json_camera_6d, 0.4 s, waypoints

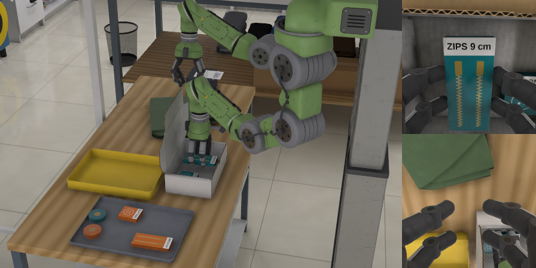R -46 -183 2142, -3 92 38, 97 12 -21, 28, tips 18 -22 146, 18 22 146, -18 22 146, -18 -22 146. L -2 80 2035, 1 86 50, -24 49 -84, 43, tips 18 29 147, 18 -30 146, -18 -29 146, -18 30 146. Base. Camera 1141, -1 -86 -50
{"right": {"position": [-0.046, -0.183, 2.142], "rotation": [0.238, -0.363, 0.901, 0.971, 0.121, -0.208], "gripper": 0.028, "thumb": [0.018, -0.022, 0.146], "index": [0.018, 0.022, 0.146], "middle": [-0.018, 0.022, 0.146], "ring": [-0.018, -0.022, 0.146]}, "left": {"position": [-0.002, 0.080, 2.035], "rotation": [0.971, 0.112, -0.211, -0.239, 0.492, -0.838], "gripper": 0.043, "thumb": [0.018, 0.029, 0.147], "index": [0.018, -0.030, 0.146], "middle": [-0.018, -0.029, 0.146], "ring": [-0.018, 0.030, 0.146]}, "base": [0.000, 0.000, 0.000]}

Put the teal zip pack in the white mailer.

{"right": {"position": [-0.046, -0.183, 2.142], "rotation": [0.238, -0.363, 0.901, 0.971, 0.120, -0.208], "gripper": 0.028, "thumb": [0.018, -0.022, 0.146], "index": [0.018, 0.022, 0.146], "middle": [-0.018, 0.022, 0.146], "ring": [-0.018, -0.022, 0.146]}, "left": {"position": [-0.002, 0.104, 2.050], "rotation": [0.971, 0.122, -0.205, -0.238, 0.485, -0.841], "gripper": 0.028, "thumb": [0.018, 0.020, 0.144], "index": [0.018, -0.018, 0.144], "middle": [-0.018, -0.018, 0.144], "ring": [-0.018, 0.019, 0.144]}, "base": [0.000, 0.000, 0.000]}
